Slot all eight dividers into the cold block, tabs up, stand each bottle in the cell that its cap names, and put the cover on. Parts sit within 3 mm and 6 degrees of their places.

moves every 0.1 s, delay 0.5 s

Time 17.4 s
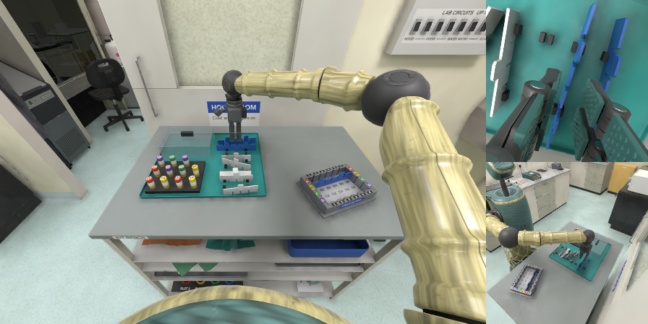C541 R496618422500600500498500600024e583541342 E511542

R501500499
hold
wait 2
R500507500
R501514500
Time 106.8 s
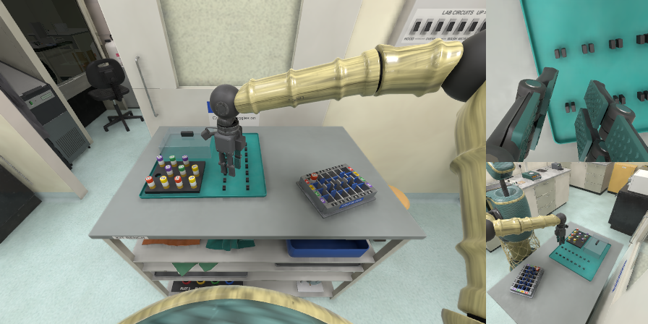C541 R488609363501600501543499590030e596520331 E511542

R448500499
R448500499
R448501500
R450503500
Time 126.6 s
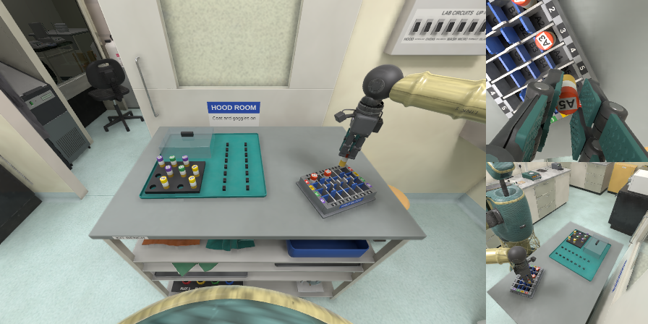C541 R597602374499600500543500590020e669542278 E511542

R499505500
R498512500
R499516500
R499517500e502510502
R499517500
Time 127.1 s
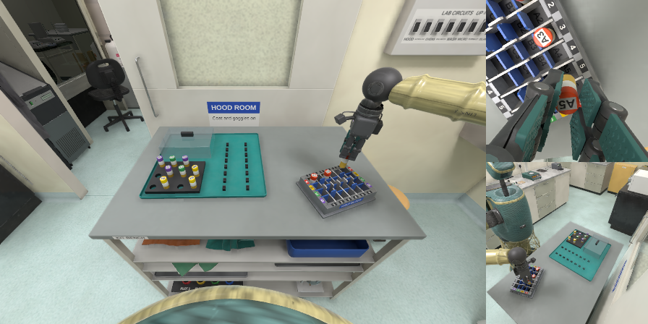C541 R597602374500600500543500590020e669542278 E511542

R500518500
R500517500
R499516499
R499513500
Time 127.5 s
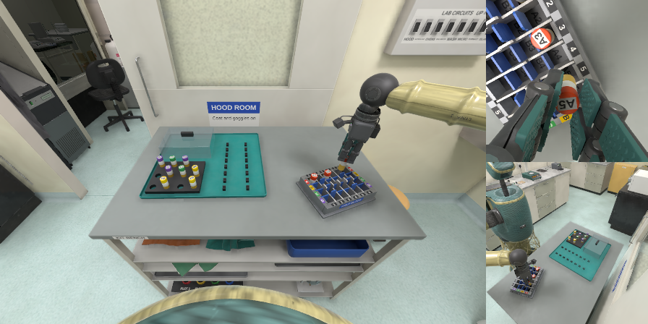C541 R597608374500600500543500590020e670545279 E511542

R500510500
hold
hold
R499500500
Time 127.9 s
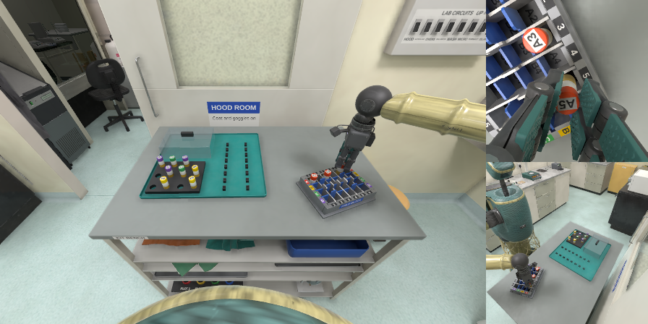C541 R597616374500600500543500590020e670548279 E511542

hold
hold
hold
R499500500
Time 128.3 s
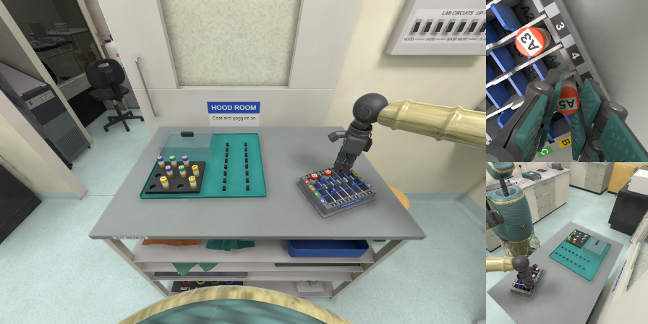C541 R597619374500600500543500590020e670549280 E511542

hold
hold
R499500500500501500510
R499500500500501500509
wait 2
R499496499
R499488499
R490482499
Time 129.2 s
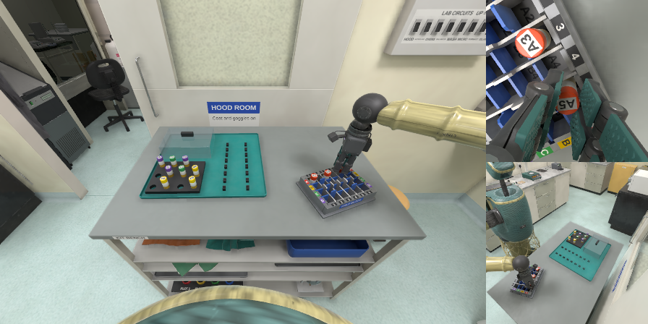C541 R597619374500600500544500590030e670549280 E511542

R474481498
R459485497
R451490497e482491525
R449494496
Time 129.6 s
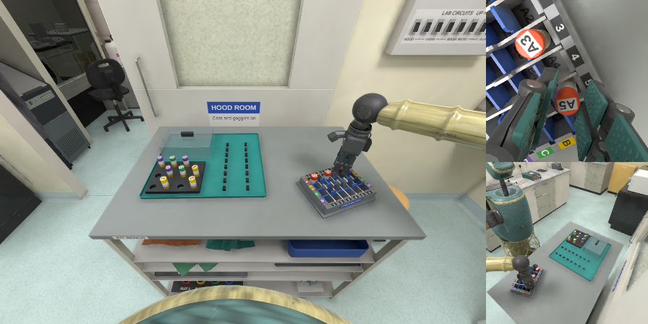C541 R597618373500600500544500590029e670548279 E511542

R448497496
R447499496
R447499496
R448499496
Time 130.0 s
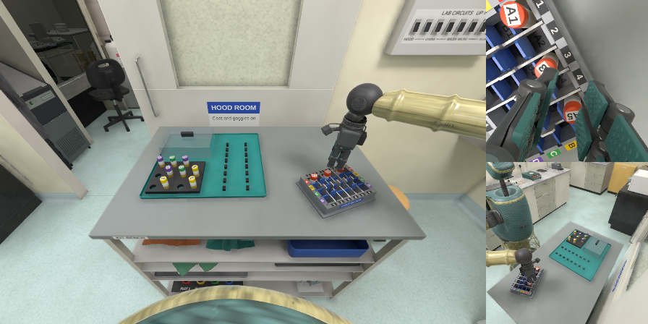C541 R584611373500600500544500590029e665543287 E511542

R448499495500499501500e471494529
R448499495e470496528
R448500496e467494528
R448500496e465493527
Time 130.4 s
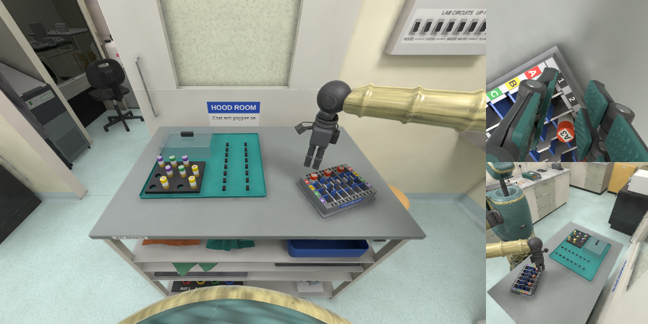C541 R561610371501600500544500590029e653537299 E511542

R448500496e463493526
R448500496e462494525
R447499496e460494524
R448499495e459496523
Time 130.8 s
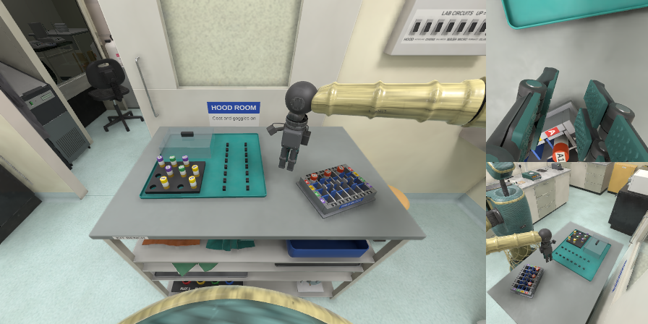C541 R538609369500600500543500590029e639534312 E511542

R448499495
R449500496
R449500496
R448500496
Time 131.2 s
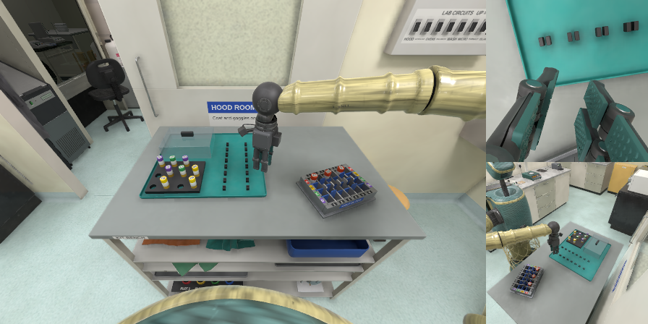C541 R515609368500600500543500590029e622531323 E511542

R448501496
R450503496
R453504496
R460506497
